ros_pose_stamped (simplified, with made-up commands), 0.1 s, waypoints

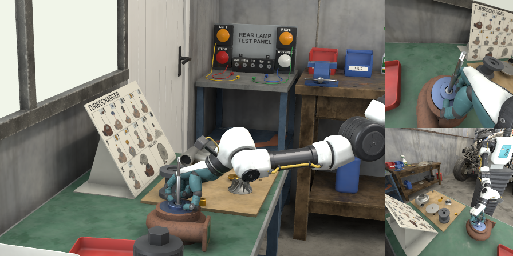R 651 -285 69, 39 18 -90, 43 -90 1, 27, tips 16 18 107, 17 75 106, 6 45 63, -10 42 56, -22 42 51. Base. Camera 1022 1155 655, -26 -93 -25, -96 27 2
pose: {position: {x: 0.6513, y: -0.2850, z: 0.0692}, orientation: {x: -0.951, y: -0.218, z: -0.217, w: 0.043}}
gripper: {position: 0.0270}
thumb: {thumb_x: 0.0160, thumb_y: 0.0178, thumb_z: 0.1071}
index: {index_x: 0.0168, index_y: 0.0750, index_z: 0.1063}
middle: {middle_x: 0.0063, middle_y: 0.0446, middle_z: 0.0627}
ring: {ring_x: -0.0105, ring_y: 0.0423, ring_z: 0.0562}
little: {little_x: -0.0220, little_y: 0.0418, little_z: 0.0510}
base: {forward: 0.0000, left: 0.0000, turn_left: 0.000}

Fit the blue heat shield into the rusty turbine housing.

pose: {position: {x: 0.6494, y: -0.2844, z: 0.0639}, orientation: {x: -0.952, y: -0.215, z: -0.212, w: 0.047}}
gripper: {position: 0.0301}
thumb: {thumb_x: 0.0151, thumb_y: 0.0168, thumb_z: 0.1074}
index: {index_x: 0.0164, index_y: 0.0792, index_z: 0.1082}
middle: {middle_x: 0.0063, middle_y: 0.0446, middle_z: 0.0626}
ring: {ring_x: -0.0107, ring_y: 0.0425, ring_z: 0.0558}
little: {little_x: -0.0209, little_y: 0.0402, little_z: 0.0514}
base: {forward: 0.0002, left: 0.0000, turn_left: 0.000}
